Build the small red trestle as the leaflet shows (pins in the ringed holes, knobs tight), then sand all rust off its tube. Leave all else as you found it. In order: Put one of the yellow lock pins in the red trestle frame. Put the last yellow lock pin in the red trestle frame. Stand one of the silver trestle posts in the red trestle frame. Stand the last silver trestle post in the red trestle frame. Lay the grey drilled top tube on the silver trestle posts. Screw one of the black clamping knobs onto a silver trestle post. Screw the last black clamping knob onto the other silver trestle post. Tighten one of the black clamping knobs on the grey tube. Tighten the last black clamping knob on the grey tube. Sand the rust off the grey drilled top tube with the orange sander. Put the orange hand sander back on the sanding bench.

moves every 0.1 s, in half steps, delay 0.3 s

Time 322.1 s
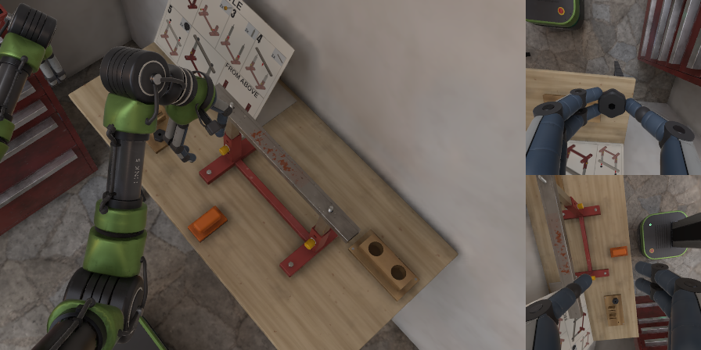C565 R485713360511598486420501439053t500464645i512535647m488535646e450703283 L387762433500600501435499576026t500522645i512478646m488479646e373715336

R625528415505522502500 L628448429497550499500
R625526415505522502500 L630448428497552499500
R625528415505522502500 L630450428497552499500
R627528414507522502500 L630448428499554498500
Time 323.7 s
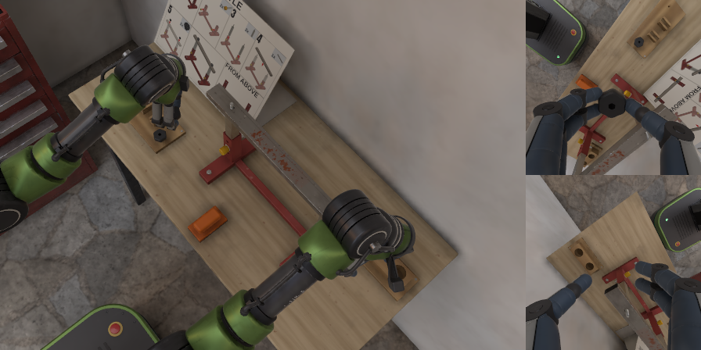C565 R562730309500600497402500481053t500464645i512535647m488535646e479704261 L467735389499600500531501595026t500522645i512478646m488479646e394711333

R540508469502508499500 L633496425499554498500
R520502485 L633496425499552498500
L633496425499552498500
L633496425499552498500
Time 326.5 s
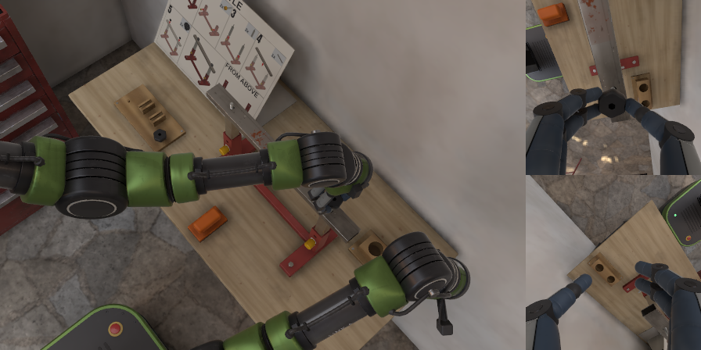C565 R578734299500600500400500490053t500464645i512535647m488535646e485701259 L544738346499600499592502539026t500522645i512478646m488479646e442679328

L496506499
L497510499
L497510499
L497510497
L497510497
L497512497
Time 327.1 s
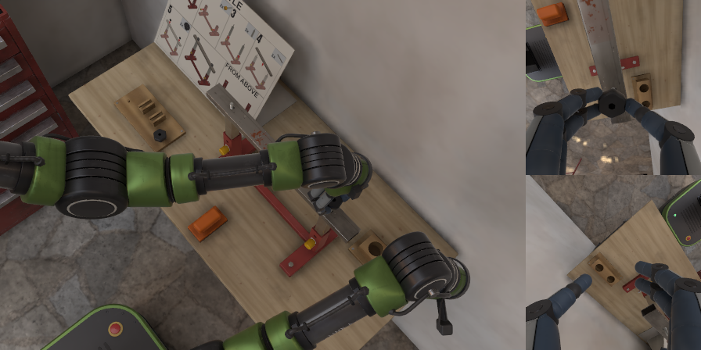C565 R578734299500600500400500490053t500464645i512535647m488535646e485701259 L544740346498600499592502539026t500522645i512478646m488479646e443678328

L497512499
L497512499
L496512499
L496514499
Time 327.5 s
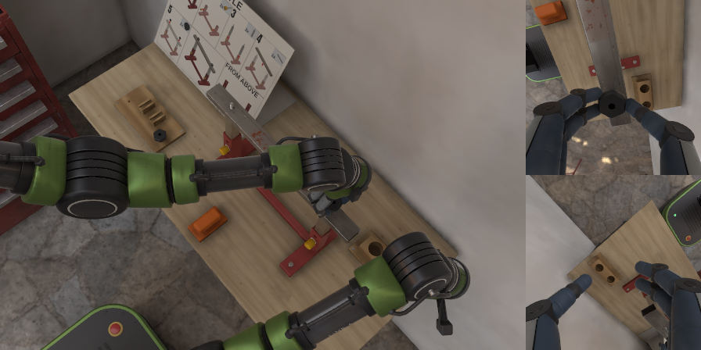C565 R578734299500600500400500490053t500464645i512535647m488535646e485701259 L545742345498600499592502539026t500522645i512478646m488479646e443678328

L494514500
L496514499
L496512499
L496510499
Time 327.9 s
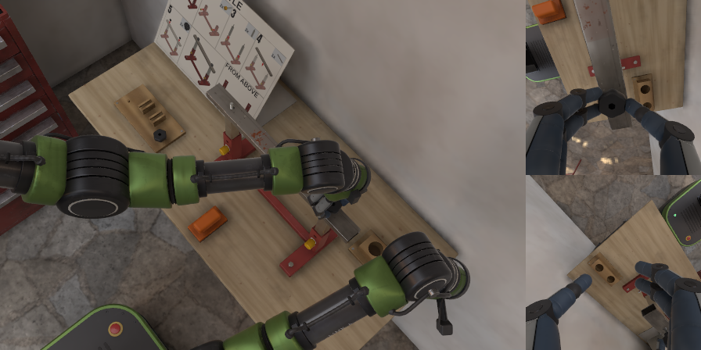C565 R578734299500600500400500490053t500464645i512535647m488535646e485701259 L545744345498600499592502539026t500522645i512478646m488479646e443677328

hold
hold
hold
Lt500489497i500511496m500510497
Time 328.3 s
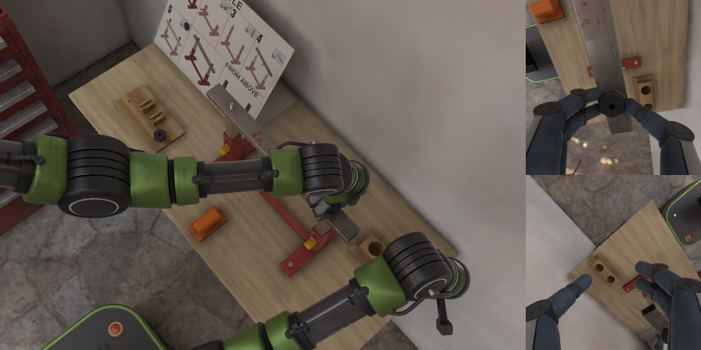C565 R578734299500600500400500490053t500464645i512535647m488535646e485701259 L545746345499600499592502539026t500522645i512478646m488479646e444677328

R498498501 Lt500495499i500505499m500504499
Lt500501500i500499500m500499500
Lt500502500i500498500m500498500
Lt500503500i500497500m500497500
Lt500504500i500496500m500496500
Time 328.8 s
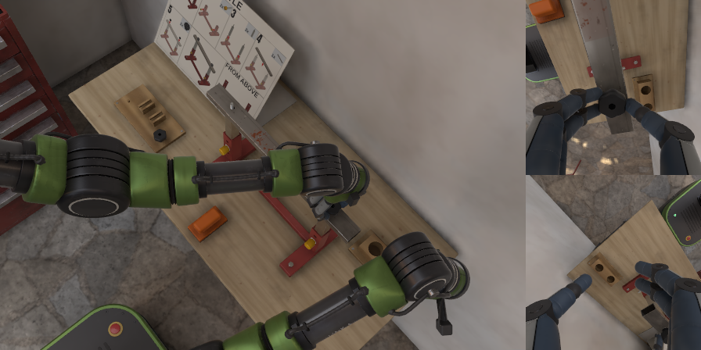C565 R578734299500600500400500490053t500464645i512535647m488535646e486701259 L545746345499600499592502539027t500522645i512478646m488479647e444677328

Lt500508500i500492500m500491500
Lt500507500
Lt500505500
hold
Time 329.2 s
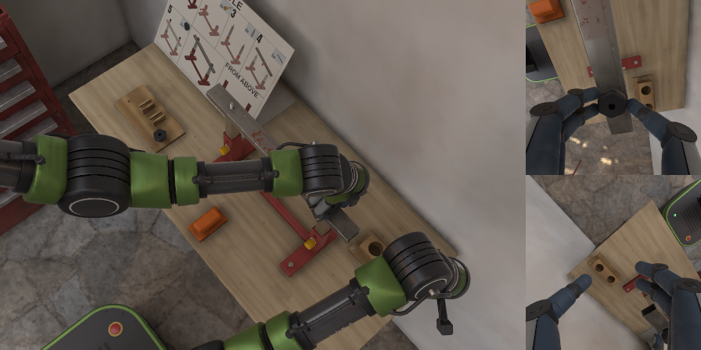C565 R578734299500600500400500490053t500464645i512535647m488535646e486701259 L545747345498600499592502539035t500526645i512474646m488475647e444677328

hold
L496496501t500501500
L496494501
L496478501
L494460500
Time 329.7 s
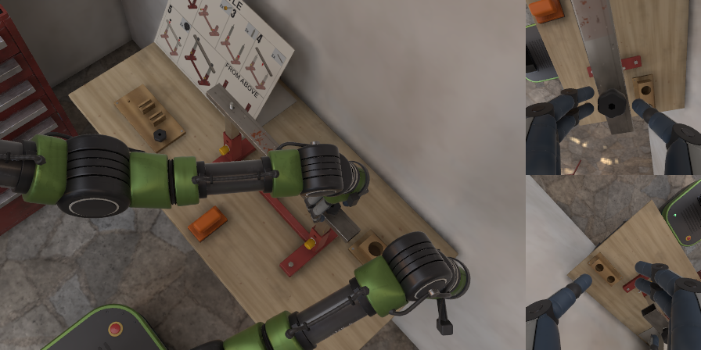C565 R578734299500600500400500490053t500464645i512535647m488535646e486701259 L545746345498600499592502539047t500533645i512468646m488468647e444677328

L476438510
L452424525
L421436546500488500500
L393462564500474500500
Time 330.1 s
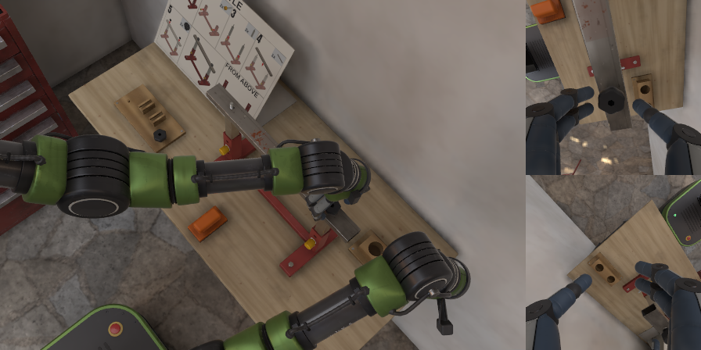C565 R578734299500600500400500490053t500464645i512535647m488535646e486701259 L544742346499600499592502539048t500533645i512468646m488468647e443679328

L375490575500460500500
L366506578500452500500
L365512580501448502500
L365516580501448502500
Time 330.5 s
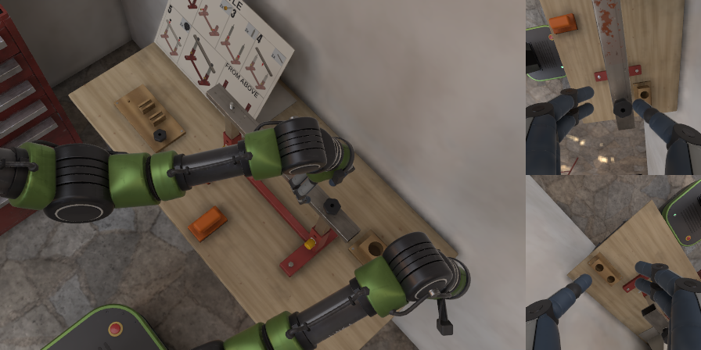C565 R578734299500600500400500490053t500464645i512535647m488535646e486701259 L532735354499600499588501548048t500533645i512468646m488468647e431691330

L365516580503448501500
L365518580503448501500
L365518580503448501500
L365518580500448500500
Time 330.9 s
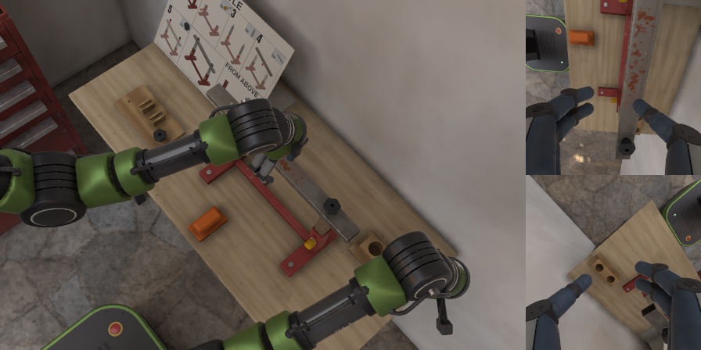C565 R578734299500600500400500490053t500464645i512535647m488535646e486701259 L512737366500600499572501569048t500533645i512468646m488468647e417701332

L365518580500454500500
L365518582500462500500
L367522582501476502500
L369528581
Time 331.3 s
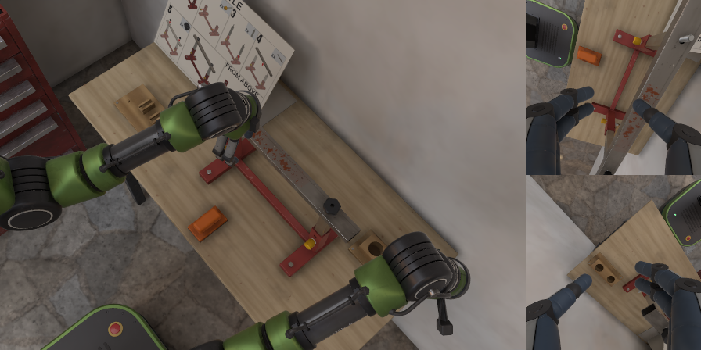C565 R578734299500600500400500490053t500464645i512535647m488535646e486701259 L492740379500600500551500586048t500533645i512468646m488468647e405708333

L377544578
L384562576
L400586572
L415604567
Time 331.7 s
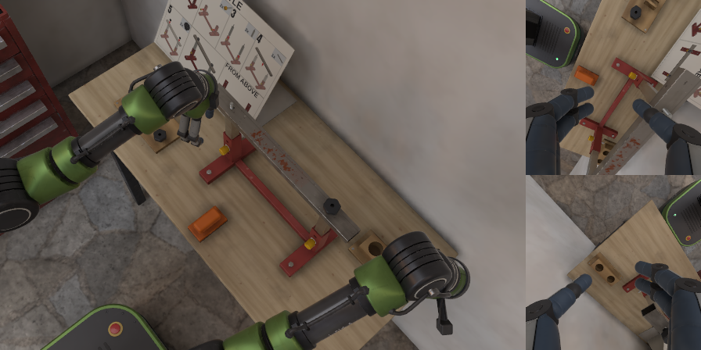C565 R578734299500600500400500490053t500464645i512535647m488535646e486701259 L472744391500600499542500591048t500533645i512468646m488468647e393712333

L428618563
L436624560
L440626559
L442628558
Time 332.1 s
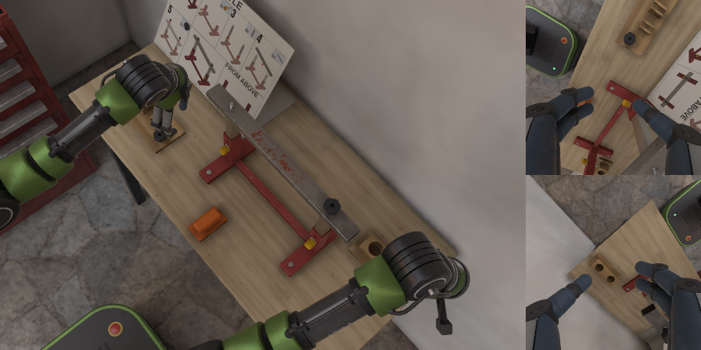C565 R578734299500600500400500490053t500464645i512535647m488535646e486701259 L458758403500600499542501591048t500533645i512468646m488468647e385714332

L443626556
L444620553
L452602544
L463578534
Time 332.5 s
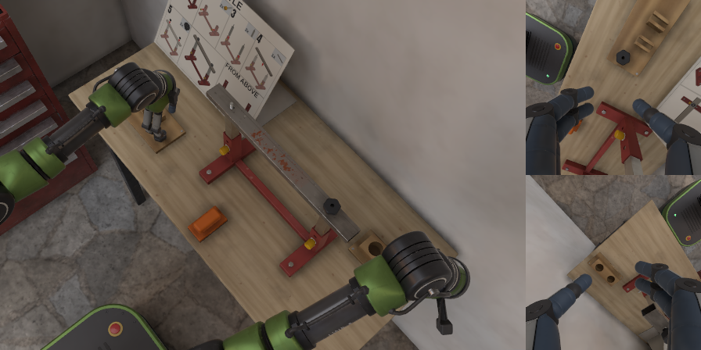C565 R578734299500600500400500490053t500464645i512535647m488535646e486701259 L450778412499600499542501591048t500533645i512468646m488468647e383714334

L476548521
L487526511
hold
hold
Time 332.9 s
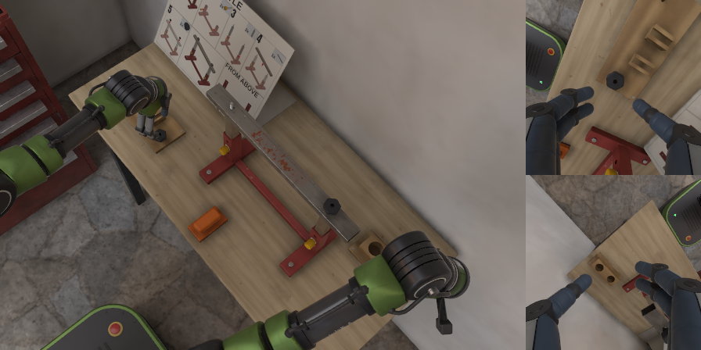C565 R578734299500600500400500490053t500464645i512535647m488535646e486701259 L444792418499600499541501591048t500533645i512468646m488468647e383713338

hold
hold
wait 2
L499498498
hold
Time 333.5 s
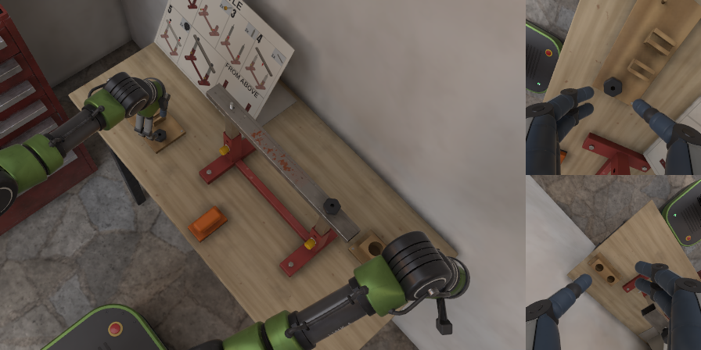C565 R578734299500600500400500490053t500464645i512535647m488535646e486701259 L443793419500600500541500591048t500533645i512468646m488468647e383713338

hold
L499506498500494500500
L499516498502490499500
L499534498502486499500
L497550499500486500500
L498558501
L497560499500494500500
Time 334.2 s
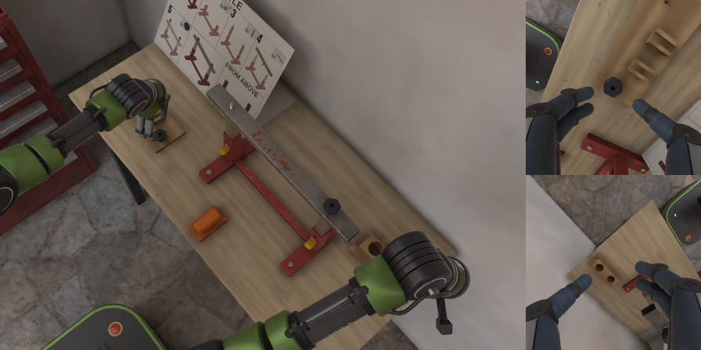C565 R578734299500600500400500490053t500464645i512535647m488535646e486701259 L443796419500600500538500593048t500533645i512468646m488468647e384713339

L497552499
L499544498
L499528498
hold
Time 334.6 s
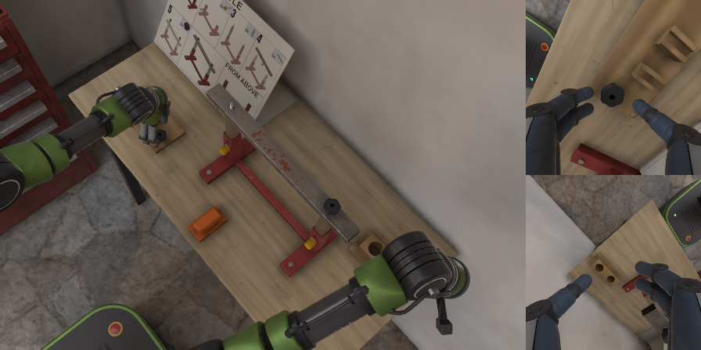C565 R578734299500600500400500490053t500464645i512535647m488535646e486701259 L443805419500600500534500594048t500533645i512468646m488468647e387711342

hold
L497500499
hold
hold
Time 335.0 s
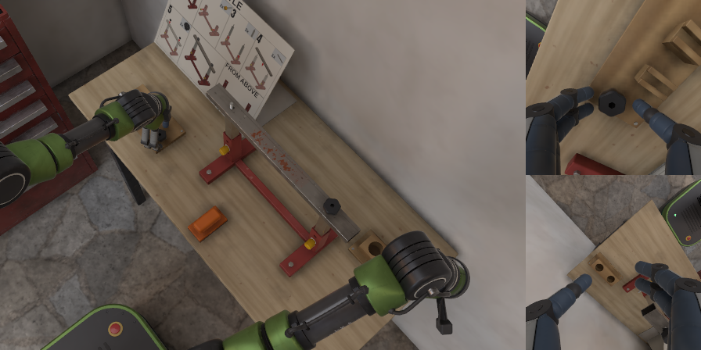C565 R578734299500600500400500490053t500464645i512535647m488535646e486701259 L443808419500600500533500594048t500533645i512468646m488468647e389710344

Rt500501500i500499500 Lt500495500i500505500m500505500
Rt500505500i500496500m500497500
Rt500503500i500497500 Lm500505500
Rt500504500i500497500m500497500 Lt500495500i500505500m500505500
Rt500509498i500492499m500492499 Lt500495500i500505500m500505500
Rt500502500i500498500m500499500 Lt500495500i500505500m500505500
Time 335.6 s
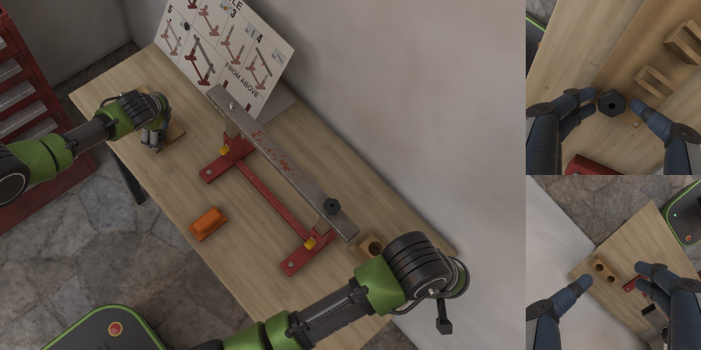C565 R578734299500600500400500490048t500467645i512533647m488533646e486701259 L443808419500600500533500594039t500529645i512472646m488472647e389710344

Rt500506499i500494499m500495500 Lt500495500i500505500m500505500
Rt500496501i500502500m500502501 Lt500495500i500505500m500505500
Lt500498499i500501499m500502499
Rt500496501 Lt500493497i500505498m500506498
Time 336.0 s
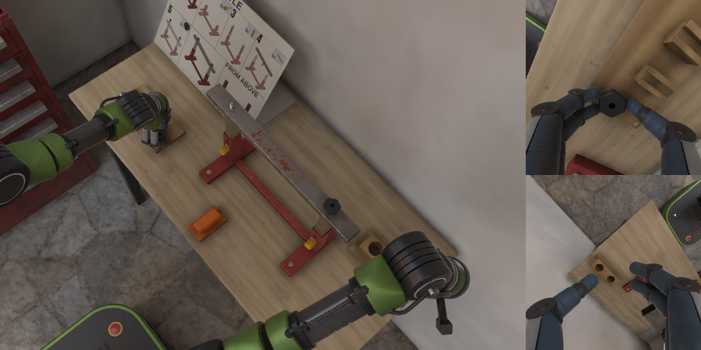C565 R578734299500600500400500490037t500473645i512527646m488528646e486701259 L443808419500600500533500594029t500523646i512477647m488478647e389710344

Rm500501500 Lt500487495i500510497m500510497
Lt500485495i500511497m500511497
R492498507 L497488499m500512496
R480500522 L497468499t500489497i500510497m500510497
R463502547 L499436498t500492498i500508498m500508498
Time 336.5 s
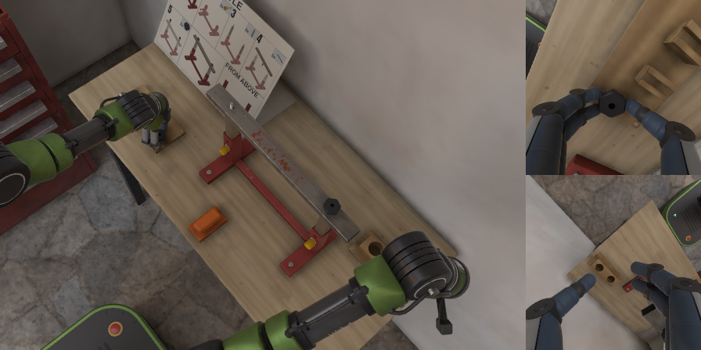C565 R578734299500600500400500490043t500469646i512530646m488530647e486701259 L443808419500600500533500594026t500522644i512478646m488479647e389710344

R443504573 L503404497
R428506592500496500500 L513376494
R418508606500490500500 L521362488t500489496i500509497m500509497
R417508609500480500500 L535354484t500488496i500510497m500510497
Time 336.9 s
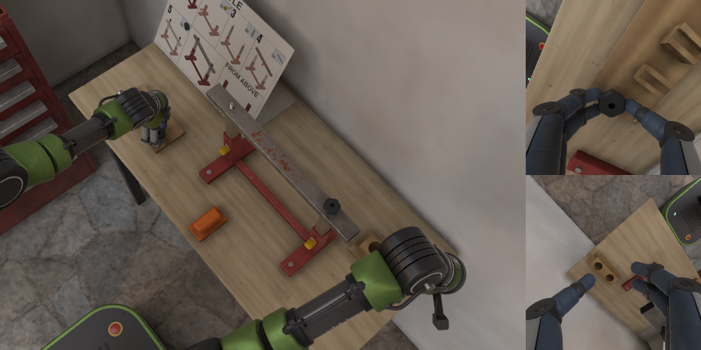C565 R575734303500600500400500490044t500469646i512530646m488530647e484701261 L443803419500600500533500594026t500522645i512478646m488479646e386712341

R421508608500468500500 L544352481t500486495i500512496m500511496
R423508603500458500500 L547362477498492501500
R426508599500452500500 L543378479498478501500
R427508595503450501500 L538396483498464501500
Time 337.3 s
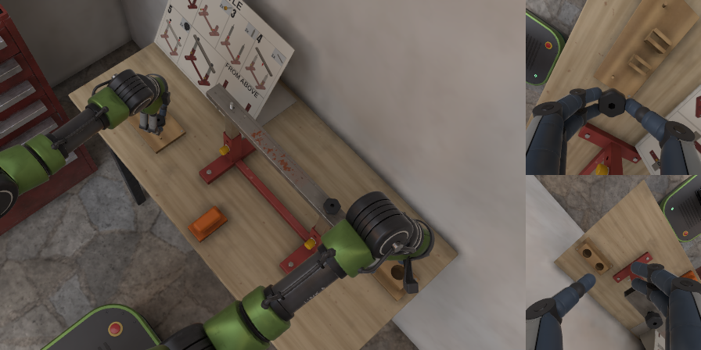C565 R563735319500600500401500484044t500469646i512530646m488530647e479702266 L447783418500600501533499594026t500522645i512478646m488479646e384713336

R430508592503452501500 L535406484499454498500
R437506581502456499500 L533412486499450498500
R449504566502464499500 L531416485500448500500t500489496i500510497m500509497
R464502544500476500500 L532416487498446501500t500491497i500509498m500508498
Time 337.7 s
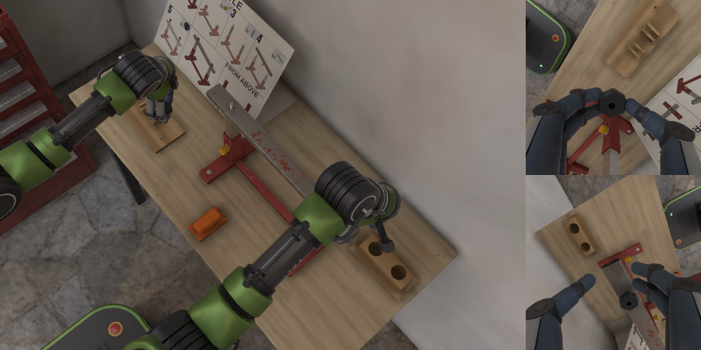C565 R552737335500600499408500461044t500469646i512530646m488530647e475702270 L454764415500600500523500597026t500521645i512478646m488479646e388712338

R481500524 L533418485498446501500i500508498m500507498
L537418485498446501500i500509498m500508498
L543422483500446500500t500489497i500510497m500509497
L552430484500446500500t500487496i500511497m500511497
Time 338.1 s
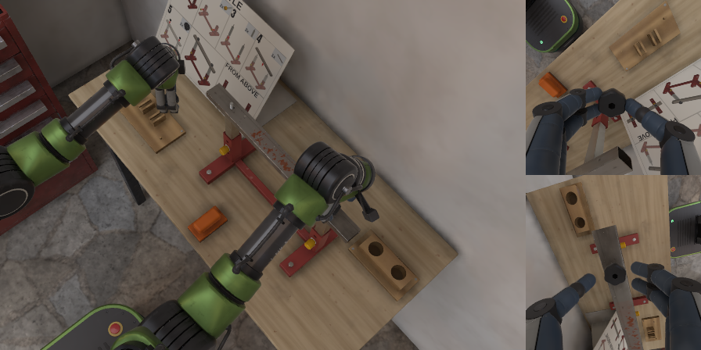C565 R545738345500600500417500445044t500469646i512530646m488530647e473702273 L459751413500600500495500600026t500522645i512478646m488479646e395710341

L560438484500446500500t500489497i500510497m500509497
L569450485498448501500t500492498i500508498m500508498
L577464484498448501500
L582478487498448501500
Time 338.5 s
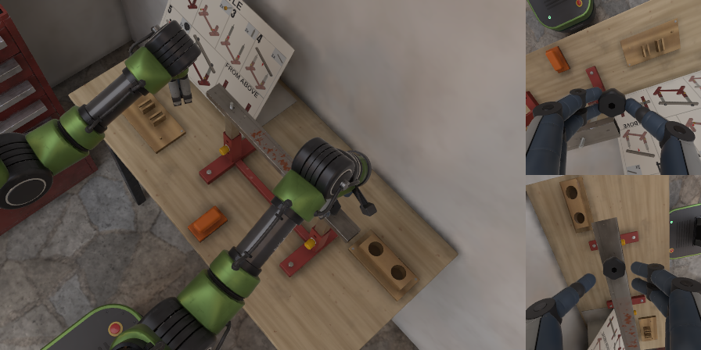C565 R544738346500600499418500443044t500469646i512530646m488530647e473702273 L466740410501600500467501594026t500521645i512478646m488479646e404705345

L584488486500446500500
L584496486500446500500
L580502487500448500500t500490497i500509498
L566510490500456500500t500488496i500510497m500509497
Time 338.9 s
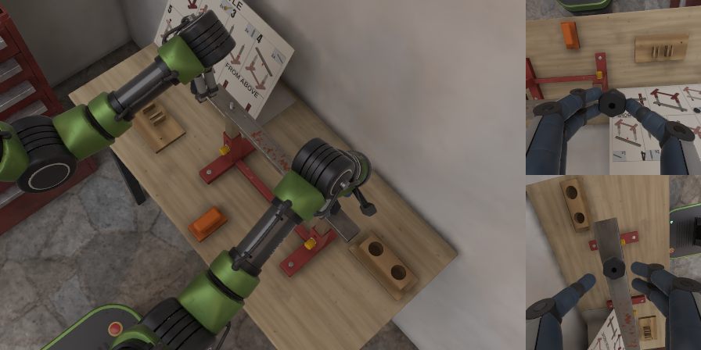C565 R544738346500600499417500444044t500469646i512530646m488530647e473702273 L478735408501600499442501581026t500522645i512478646m488479646e417696349

L542518492500464500500t500490497i500509498m500508498
L520518495499476498500t500489496i500510497m500509497
L505512496499486498500t500487496i500511497m500510497
R496498499 L499504498t500491498i500508498m500507498
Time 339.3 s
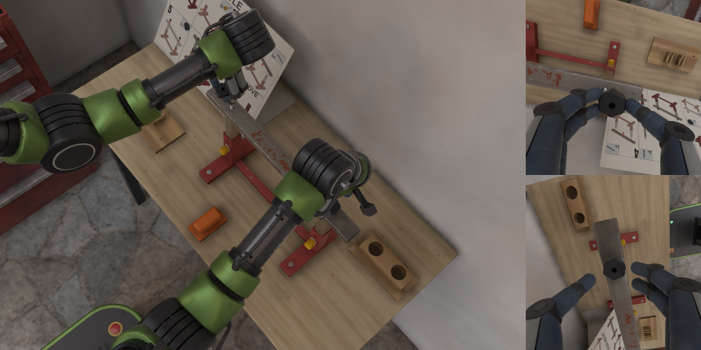C565 R544738346500600500417500444044t500469646i512530646m488530647e473702273 L490736407501600499423501563026t500522645i512478646m488479646e428685353

hold
Li500508497
Lt500491497
hold
